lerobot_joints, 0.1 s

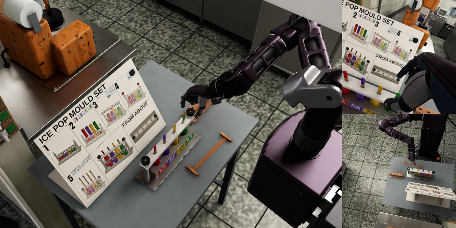R joints 102 52 -118 139 34 -57 113, 427 -69 264, 5 37 -93, 100 2 6, 29, tips 12 11 105, 13 68 105, 6 37 62, -9 34 55, -18 33 50. Torso joints 759. Base. Camera -35 510 1220, 41 -44 -80, -72 -69 1
{"j1.pos": 102.4, "j2.pos": 52.4, "j3.pos": -117.9, "j4.pos": 138.8, "j5.pos": 33.7, "j6.pos": -56.6, "j7.pos": 112.9, "grip.pos": 36, "thumb_x.pos": 12.3, "thumb_y.pos": 10.8, "thumb_z.pos": 104.7, "index_x.pos": 12.6, "index_y.pos": 67.7, "index_z.pos": 105.4, "middle_x.pos": 5.7, "middle_y.pos": 36.8, "middle_z.pos": 62.1, "ring_x.pos": -8.6, "ring_y.pos": 33.7, "ring_z.pos": 55.4, "little_x.pos": -18.1, "little_y.pos": 32.8, "little_z.pos": 50.0, "t1.pos": 759.0, "forward.pos": 0.0, "left.pos": 0.0, "turn_left.pos": 0.0}

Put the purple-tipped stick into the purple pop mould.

{"j1.pos": 102.0, "j2.pos": 52.4, "j3.pos": -118.0, "j4.pos": 138.8, "j5.pos": 33.3, "j6.pos": -56.6, "j7.pos": 113.0, "grip.pos": 36, "thumb_x.pos": 12.4, "thumb_y.pos": 10.7, "thumb_z.pos": 104.7, "index_x.pos": 12.7, "index_y.pos": 67.7, "index_z.pos": 105.3, "middle_x.pos": 5.6, "middle_y.pos": 36.8, "middle_z.pos": 61.5, "ring_x.pos": -8.7, "ring_y.pos": 33.8, "ring_z.pos": 54.6, "little_x.pos": -17.4, "little_y.pos": 32.8, "little_z.pos": 49.3, "t1.pos": 759.0, "forward.pos": 0.0, "left.pos": -0.1, "turn_left.pos": 0.0}
